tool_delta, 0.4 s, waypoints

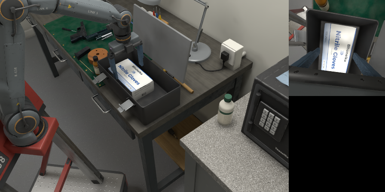R -150 852 996, 0 100 -1, 82 0 58, 128. Camera 948, -7 72 69, 100 9 0

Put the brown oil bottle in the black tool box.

R548484430500500500493
